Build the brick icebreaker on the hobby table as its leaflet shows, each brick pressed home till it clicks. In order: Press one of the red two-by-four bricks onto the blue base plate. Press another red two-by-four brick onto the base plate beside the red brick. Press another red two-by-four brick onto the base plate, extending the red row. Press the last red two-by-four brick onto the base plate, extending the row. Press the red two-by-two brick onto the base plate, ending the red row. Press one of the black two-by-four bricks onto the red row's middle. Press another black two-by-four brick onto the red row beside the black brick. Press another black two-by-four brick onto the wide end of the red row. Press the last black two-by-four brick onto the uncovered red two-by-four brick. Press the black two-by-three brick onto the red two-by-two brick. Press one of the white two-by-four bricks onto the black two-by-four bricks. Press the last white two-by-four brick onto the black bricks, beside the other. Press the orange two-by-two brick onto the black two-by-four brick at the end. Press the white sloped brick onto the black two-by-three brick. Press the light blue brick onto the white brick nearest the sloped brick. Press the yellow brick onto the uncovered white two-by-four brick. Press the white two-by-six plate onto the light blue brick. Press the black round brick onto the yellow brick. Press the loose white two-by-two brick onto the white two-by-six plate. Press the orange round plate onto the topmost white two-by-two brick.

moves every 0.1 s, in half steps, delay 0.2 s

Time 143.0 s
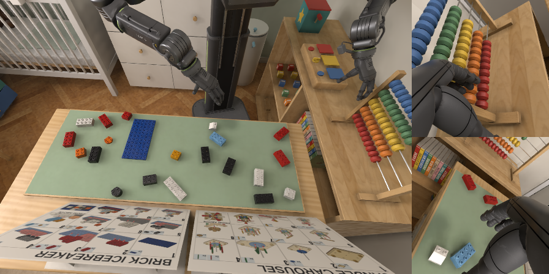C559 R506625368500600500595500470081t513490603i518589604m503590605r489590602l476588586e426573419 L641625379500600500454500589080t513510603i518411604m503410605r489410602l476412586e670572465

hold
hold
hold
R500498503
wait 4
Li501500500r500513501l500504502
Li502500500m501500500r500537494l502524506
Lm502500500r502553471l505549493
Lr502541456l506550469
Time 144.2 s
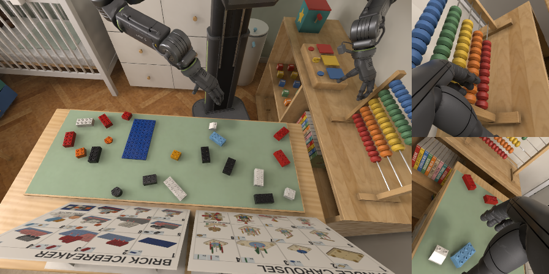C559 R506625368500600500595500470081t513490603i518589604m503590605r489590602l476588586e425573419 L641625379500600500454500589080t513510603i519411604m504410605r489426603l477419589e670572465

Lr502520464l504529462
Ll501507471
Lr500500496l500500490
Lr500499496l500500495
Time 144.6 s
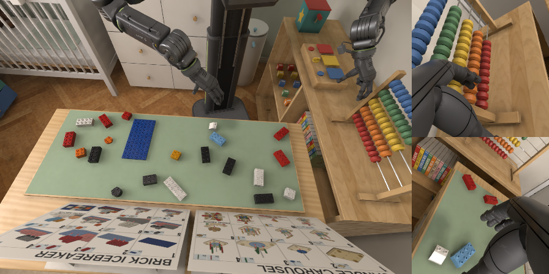C559 R506625368500600500595500470081t513490603i518589604m503590605r489590602l476588586e425573419 L641625379500600500454500589080t513510603i520411604m505410605r491467561l482468558e670572465

Lr500499496
Ri501500500r500487501l500496502 Lr500500498l500500499
Ri502500500m501500500r500463494l502476506 Lr500500499l501500500
Rm502500500r502447471l505451493
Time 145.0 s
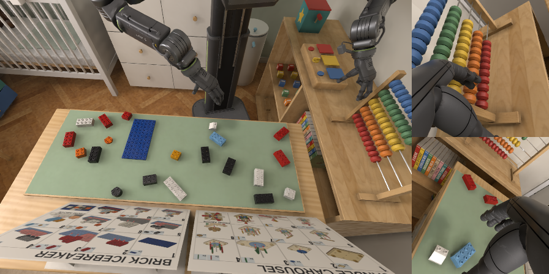C559 R506625368500600500595500470081t513490603i518589604m503590605r489590602l476588586e425573419 L641625379500600500454500589080t513511603i520411604m505410605r491466556l482468550e670572465

Rr502459456l506450469
Rr502482463l504471462
Rr501497483l501493471
Rl500500490
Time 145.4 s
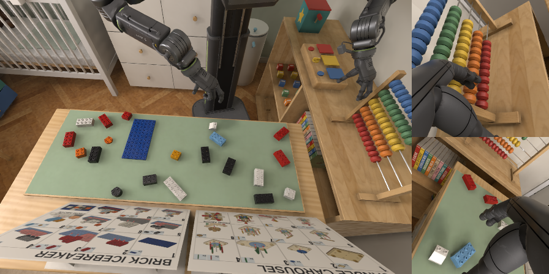C559 R506625368500600500595500470081t513490603i520589604m505590605r491534568l482534570e425573419 L641625379500600500454500589080t513511603i520411604m505410605r491466556l482468550e670572465

Rr500500496l500500496
R500506503r500500496l500500498e500506497 L499506502e498512499
R500522503r500500498e500522497 L499522502e498526499
R500540503r500500499e501540498 L499540502e498544499
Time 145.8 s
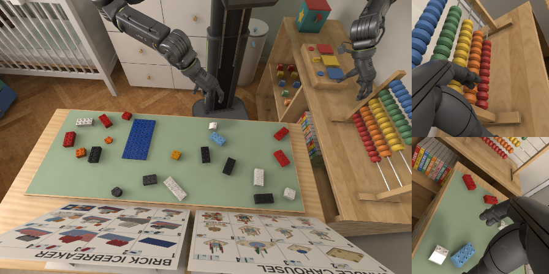C559 R506625368500600500595500470081t513489603i520589604m505590605r492534557l482532552e425573419 L641625379500600500454500589080t513511603i520411604m505410605r492466556l482468550e670572465

R499552502e500550500 L500552503e498550499
R499552502e500552500 L500552503e500552500
R499540502e500546500 L500540503e501544498
R500522503 L499522502
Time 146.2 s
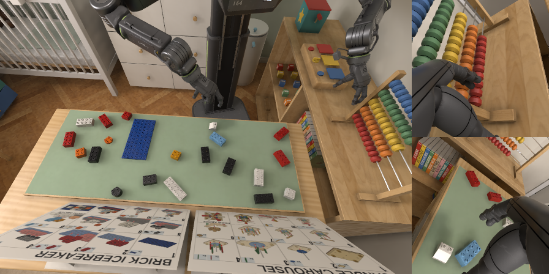C559 R506634368500600500595500470081t513489603i520589604m505590605r492534556l482532550e425581419 L641634379500600500454500589080t513511603i520411604m505410605r492466556l482468550e670580465

hold
hold
hold
B501497498
B503489493
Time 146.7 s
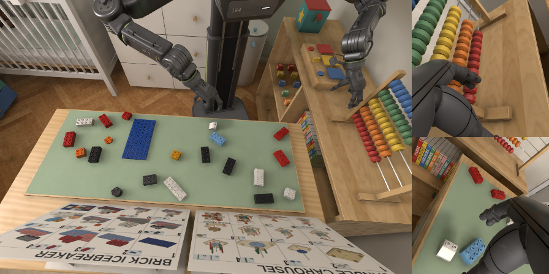C559 R506636368500600500595500470081t513489603i520589604m505590605r492534556l482532550e425584419 L641636379500600500454500589080t513511603i520411604m505410605r492466556l482468550e670584465

B507477486
B510464479
L490496497 B513454473
B515446468
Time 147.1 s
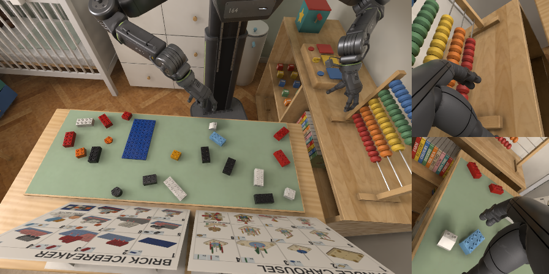C559 R498636367499600500594500467081t513489603i520589604m505590605r492534556l482532550e420584419 L633637374499600500457500590080t513511603i520411604m505410605r492466556l482468550e665584460

B516440465
B518435463
B518435464
B516439463
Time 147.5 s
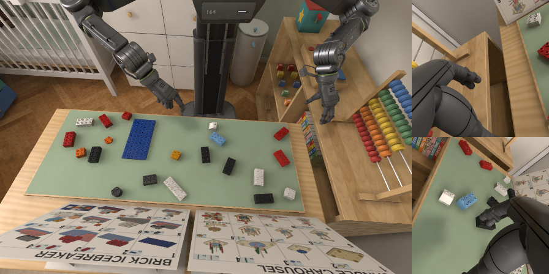C559 R462634363499600498590500457081t513489603i520589604m505590605r492534556l482532550e387584421 L598636355499600499467501594080t513511603i520411604m505410605r492466556l482468550e635586431

B514445466
B512453471
B509463478
B506474484
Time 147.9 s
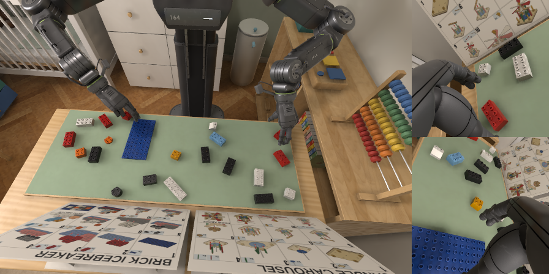C559 R426636357500600500585500448081t513489603i520589604m505590605r492534556l482532550e360585425 L560636336500600500477500597080t513511603i520411604m505410605r492466556l482468550e607586410

B504486491
L500504494
hold
hold
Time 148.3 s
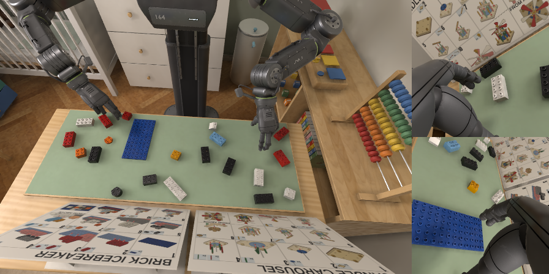C559 R416636358500600500584500445081t513489603i520589604m505590605r492534556l482532550e352585427 L549636332500600500480500598080t513511603i520411604m505410605r492466556l482468550e598586405

hold
hold
hold
R495504496
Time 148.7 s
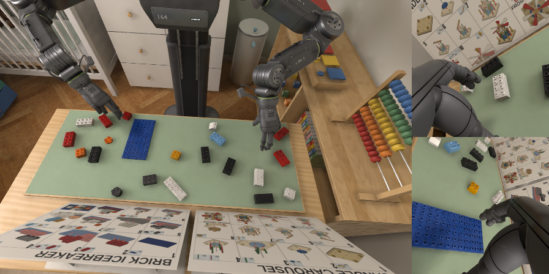C559 R417636358500600500584500445081t513489603i520589604m505590605r492534556l482532550e353585427 L550636333500600500480500598080t513511603i520411604m505410605r492466556l482468550e598586404

hold
hold
hold
hold
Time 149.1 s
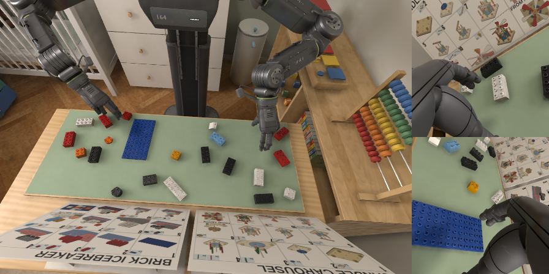C559 R416636358500600500584500445081t513489603i520589604m505590605r492534556l482532550e352585427 L550636332500600500480500598080t513511603i520411604m505410605r492466556l482468550e598586404

R476518506500504500500 L515510495500498500500
R459536518500508500500 L539520491500496500500
R437566528500518500500 L564542486500490500500
R425590536500526500500 L582562483500486500500
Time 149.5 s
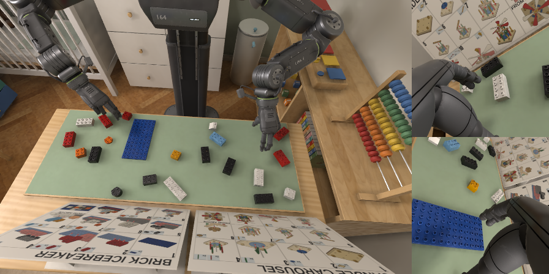C559 R415637358500600499583500444081t513489603i520589604m505590605r492534556l482532550e352584428 L551637332500600500479500598080t513511603i520411604m505410605r492466556l482468550e598586404

R418604535502532501500 L592580481500480500500
R419602534502532501500 L595586481501478498500
R431584525502524501500 L591584483500480497500
R446564520502516501500 L582576483498482499500
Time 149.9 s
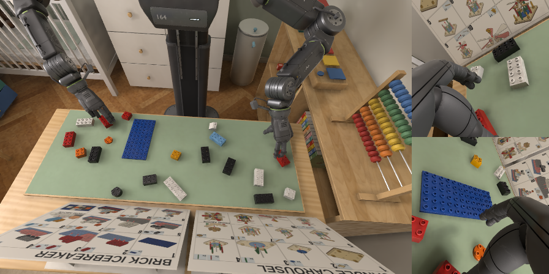C559 R403652365500600500573500432081t513489603i520589604m505590605r492534556l482532550e350577434 L565647330499600500471499596080t513511603i520411604m505410605r492466556l482468550e600584408

R465540510 L566562488498486499500
L547546490
L525526492
R490504494500500500500
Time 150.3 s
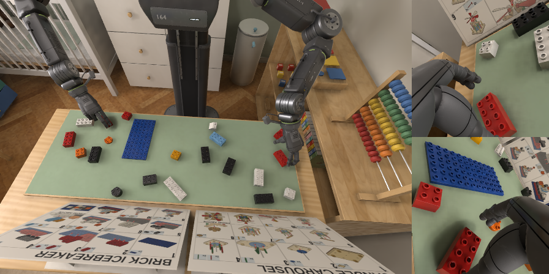C559 R396662369500600500567500425081t513489603i520589604m505590605r492534556l482532550e350576436 L580660327500600500461500592080t513511603i520411604m505410605r492466556l482468550e600587410

R490504494
hold
L498504499
hold
hold
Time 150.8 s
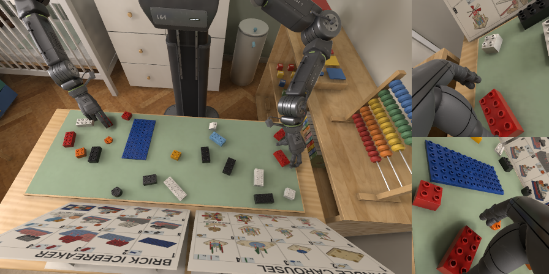C559 R396662369500600500567500425081t513489603i520589604m505590605r492534556l482532550e350576436 L582661327500600500460500592080t513511603i520411604m505410605r492466556l482468550e599588410

R490506494
R488510492
hold
R488508492
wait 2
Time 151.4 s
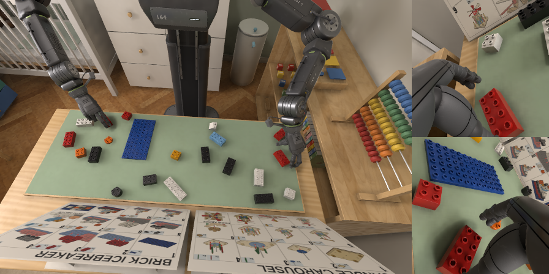C559 R395662368500600500567500425081t513489603i520589604m505590605r492534556l482532550e350577436 L582661327500600500460500592080t513511603i520411604m505410605r492466556l482468550e599588410

hold
R493504499t500504501i500495501m500496500
R495504503t500505501m500495500
R495510503t500504501m500495500
R494520500t500505501i500498500m500499500
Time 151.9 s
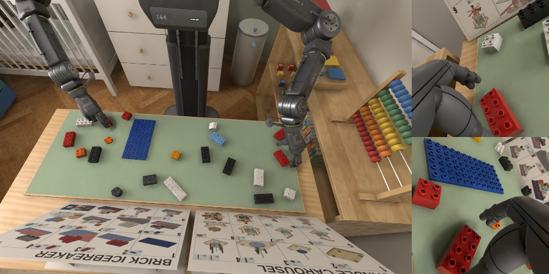C559 R396662369500600500566500425081t513491604i520586605m505588605r492534556l482532550e350577436 L582661327500600500460500592080t513511603i520411604m505410605r492466556l482468550e599588410

R491528498t500501500m500499500
R490530497m500499500
R488524495i500501500
R490518494
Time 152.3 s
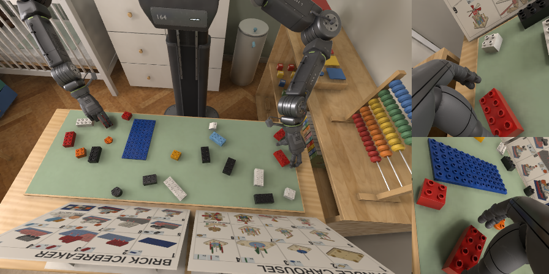C559 R396664370500600500567500425075t513496605i520583605m505585605r492534556l482532550e350578436 L582661327500600500460500592080t513511603i520411604m505410605r492466556l482468550e599588410

hold
hold
hold
Rt500504500i500497500m500497500
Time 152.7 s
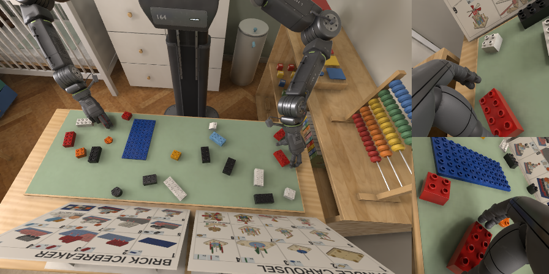C559 R396667369500600500567500425076t513495604i520584605m505584605r492534556l482532550e351580436 L582661327500600500460500592080t513511603i520411604m505410605r492466556l482468550e599588410

R491508495t500509500i500491500m500492500
Rt500513500i500488500m500488500
Rt500504500i500499500m500498500
Rt500518499i500492500m500492499r500500498l501501498
Rt502535495i499484500m500485498
Rt503544489i499477498m500478496r500500497l501500498
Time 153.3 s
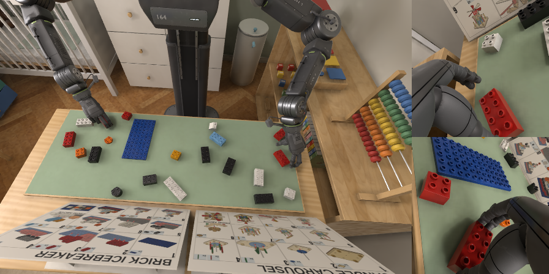C559 R396667369500600500566500425060t513504604i520577605m505577605r492534555l482533550e351581436 L582661327500600500460500592080t513511603i520411604m505410605r492466556l482468550e599588410

R491502495l500500498
R503486490501496498500t504544487i498475497m499476495r500500498
R522472480501490498500r500500498l500500498
R559472464501472498500r500500498
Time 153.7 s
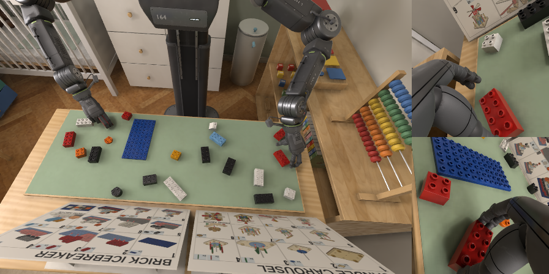C559 R396667369500600500567500425057t513506605i520576605m506576605r492534553l482533548e351581436 L582661327500600500460500592080t513511603i520411604m505410605r492466556l482468550e599588410

R594482448501452498500r500500498l501501498
R616494438501430498500
R624498432500418500500r500500498l500501498
R624502435498418499500
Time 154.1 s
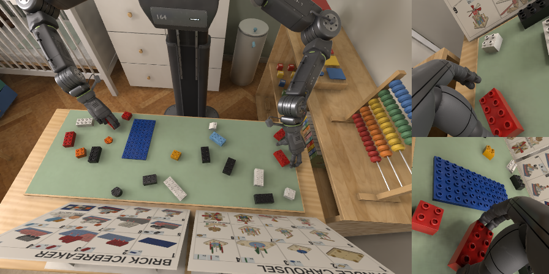C559 R408662363500600500580500439057t513506605i519576605m505576605r492534550l482534545e352587433 L582661327500600500460500592080t513511603i520411604m505410605r492466556l482468550e599588410

R614502440498426499500
R591504451500446500500r500501498l500501499
R565504463500466500500
R535504480500484500500
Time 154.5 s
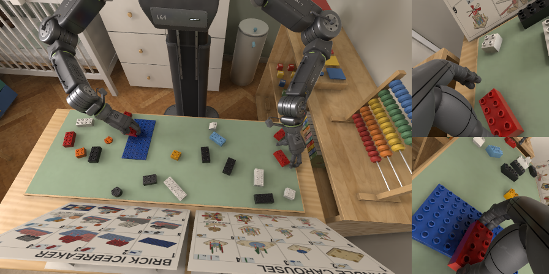C559 R430662352500600500598500483057t513506605i519576605m505576605r492534549l482534544e365605416 L582662327500600500460500592080t513511603i520411604m505410605r492466556l482468550e599588410

hold
R501504496t503543487r499501499
L497502497
hold
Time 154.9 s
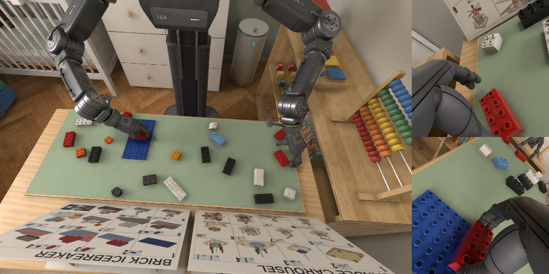C559 R436662349500600500600500493057t513506605i519576605m505576605r492535547l482535543e372609408 L582661327500600500460500592080t513511603i520411604m505410605r492466556l482468550e600588410

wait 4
R497506497
hold
hold
hold
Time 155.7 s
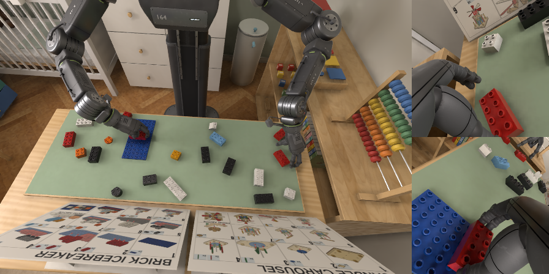C559 R436662349500600500600500493057t513506605i519576605m505575605r491535547l482535543e372609408 L582661327500600500460500592080t513511603i520411604m505410605r492466556l482468550e599588410

R494510498500498500500
R494516498
R494518500
R496516499
R496512499
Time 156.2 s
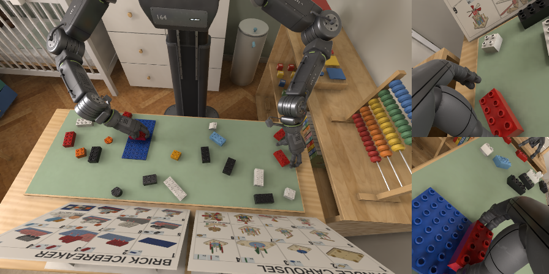C559 R436663349500600500600500494057t513506605i519575605m505575605r491535547l482535543e372610408 L582661327500600500460500592080t513511603i520411604m505410605r492466556l482468550e599588410

R497510497
R495508496
R494506495
R495506493
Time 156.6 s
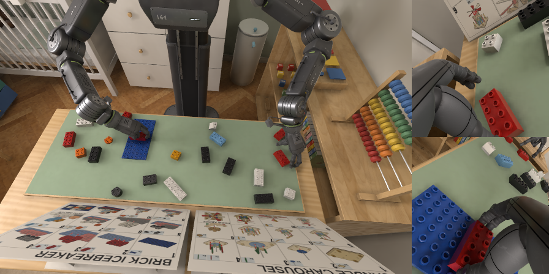C559 R436665350500600500600500494057t513506605i519576605m505575605r491535547l482535543e373610408 L582661327500600500460500592080t513511603i520411604m505410605r492466556l482468550e599588410

R499506492
R502506494
R503506497t501543487i499475497r500501500
R500506500
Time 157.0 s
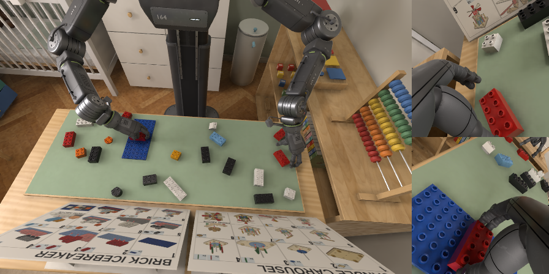C559 R436665349500600500600500494057t514506605i519575605m505575605r491535547l482535543e373610408 L582661327500600500460500592080t513511603i520411604m505410605r492466556l482468550e599588410

R497506503
R494506500
R495508496
R497514495
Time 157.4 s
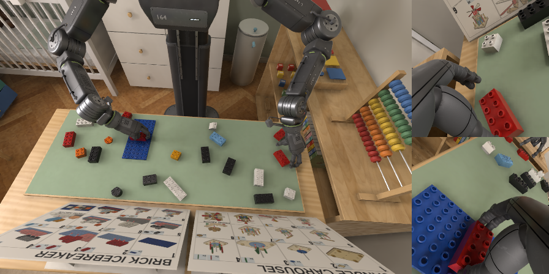C559 R436665350500600500600500494057t512505604i519575605m505575605r491536547l482535543e373610408 L582661327500600500460500592080t513511603i520411604m505410605r492466556l482468550e599588410

R497522495
R495528496
R495532496
R495532496t504545487i499477497m500478495
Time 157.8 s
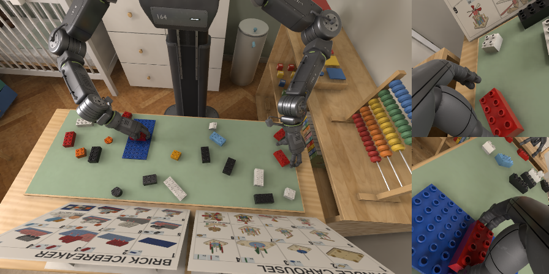C559 R436665349500600500600500494057t512505604i520575605m505575605r491536547l482535543e373610408 L582661327500600500460500592080t513511603i520411604m505410605r492466556l482468550e599588410

hold
hold
R496516499t502535493i499483499m499483497 L495524493500498500500t500497501i500506501m500503500
R496508502t500512500i499494501m500494500 L494540492t500492501i500511501m500508500
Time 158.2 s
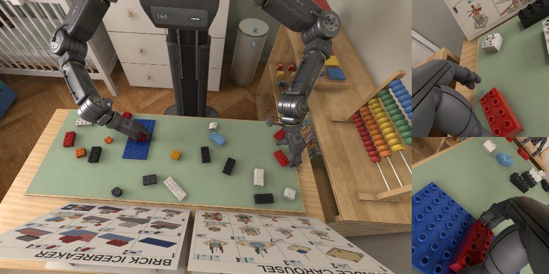C559 R436666349500600500600500494057t513505604i520574605m506575604r491536547l482535543e374611408 L582661327500600500460500592080t513511603i520411604m505410605r492466556l482468550e599588409

R497506500t500499500i500501500m500500501 L494540492t500488501i500514501m500512500
R496504499500500500500t500499500i500501500m500501500 Lt500488500i500512500m500512500
Rt500499500i500501500m500501500 L497508497t500489500i500504500m500512500
Rt500499500i500502500m500502500 Lt500501500i500499500m500505500
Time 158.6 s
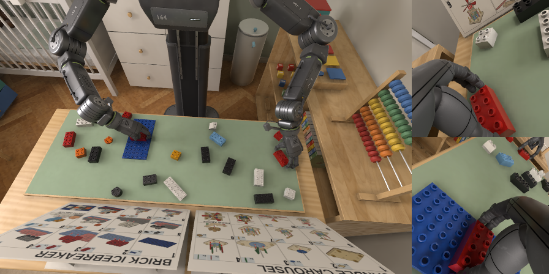C559 R436666349500600500600500494061t512503604i520576605m505576605r491536547l482535543e373611408 L581667326500600500460500592066t513501605i520424606m505420605r492466556l482468550e598591409

Rt500495499i500505500m500505500r500499501l500499501 Lt500496500i500501500m501500500
Rt500490499i500510500m500511500r500500503l500500502 Lt500479499i500509500m500507499r500500498l500499499
Rt500488499i500510499m500511500r500498505l500498504 Lt502462494i499517499m500515497l500500498
Rr500499503l500499502 Lt504453488i498524497m499522495r500500497
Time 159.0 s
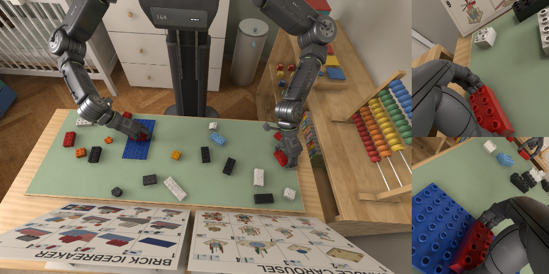C559 R436666350500600499600500493068t512500604i520580605m505580605r491536548l482535544e373611409 L581667326500600500460500592061t513499604i520425605m506425605r492466556l482468550e598592409

Rr500498503l501498503 Lt504455488m499523495l501500498
Rr500499503l501499503 L498504496i498525497r500500498l501500498
L497506495r500500498
Ri500504499 Lt504458489i499523497m500522495r500500498l500500498
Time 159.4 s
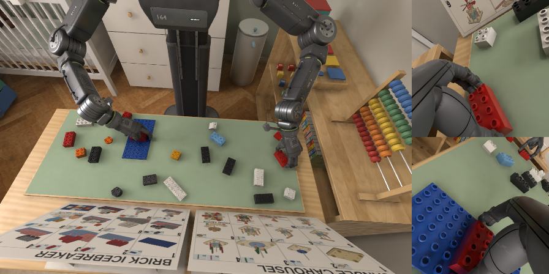C559 R436666350500600500600500493081t512489603i520585606m505589605r492534553l482533548e373611409 L581667326500600500460500592057t513495605i519425605m505425605r492466553l483467548e598592409

Rr500500502l500500501 Lt503462491i499520498m500519496r500500498l500500498
Lt502470495i500516499m500515498r500500498
Lt502476497i499512499m499512498r500500498l500500498
Lt502480498i500510500m499510499r500500498
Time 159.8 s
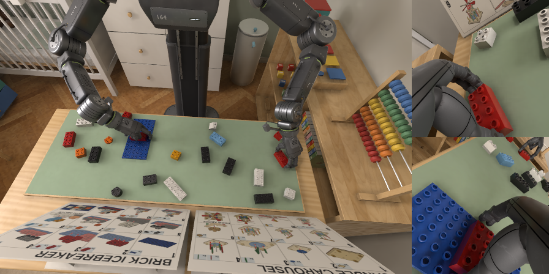C559 R436666350500600500600500494081t512489603i520588605m505590605r492533555l482532550e373611409 L581667326500600500460500592058t512496605i520426605m506425605r492467550l482467545e597592408

L491500498t502475497i499514499m499513498r500499498l500499499
R497498497 L477482499501502498500t503461491i499521498m500520496
R494486498 L452466501501508498500t504455488i498524497m500523495
R484464497 L410464505500522500500t504454486i498525496m500524494r500499499l500499499
R464450496500506500500 L373474508502534501500e501496496
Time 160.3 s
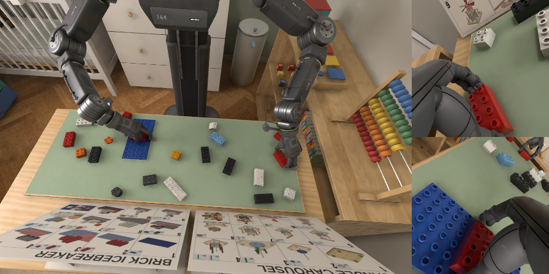C559 R436665350500600500600500494081t512489603i520588605m505590605r492533556l482532550e372610409 L579665326500600500460500592057t513496604i520426605m505426605r492466548l482466544e598591408

R423456492500526500500 L349486511502546501500e493508489
R383474490501550498500 L342492510502554501500e487514484
R358496487501572498500 L341496512500562500500e481520482
R352510489501584498500 L339498513500568500500r499499499l500499500e478520476
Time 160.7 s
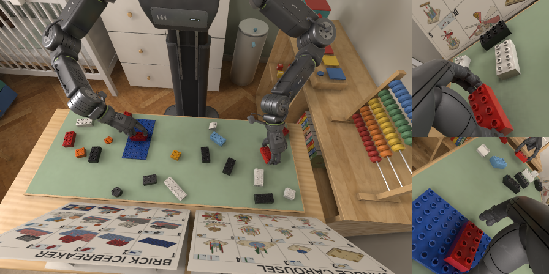C559 R428657349500600499599500485081t512489603i520588605m505590605r492533556l482532550e365604414 L558660328500600500480500598057t513495604i519426605m506426605r492465548l482466543e595594405

R353516488502592501500 L341498512500572500500
R354518486502594501500 L342498510502576501500
R353520485502596501500 L340498509502578501500
R353522485500594500500 L339496510502578501500
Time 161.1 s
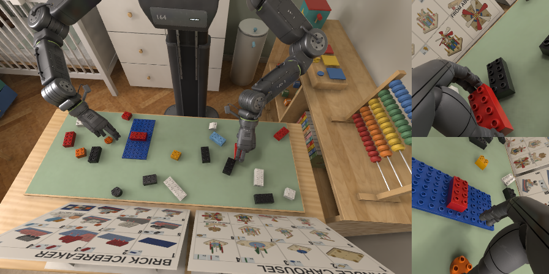C559 R403658348500600500579500438081t512489603i520588605m505590605r492533556l482532550e356594426 L530659331501600500521500598057t513495604i519426605m506426605r491464547l482465543e588600397

R354520486499586502500 L339496510500580503500
R364518487499572502500 L339496510500580503500e441500434
R388516489499550502500 L340498509502578501500
R417514490500532503500 L340498509502576501500
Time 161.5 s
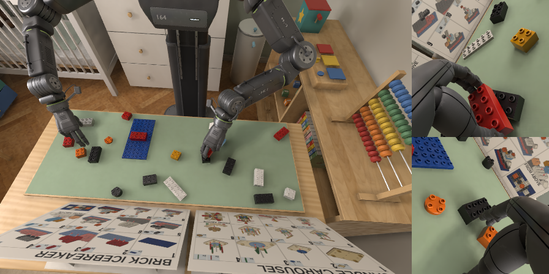C559 R378660346501600500535500406081t512489603i520588605m505590605r492533556l482532550e353588432 L502658333501600500564499577057t513495604i519426605m506426605r491464547l481465543e576604385

R451510493 L339498510502574501500
R474508494502506501500 L342496510502570501500
R488508495500502500500 L340496509500566500500
R493506496 L342498510500560500500
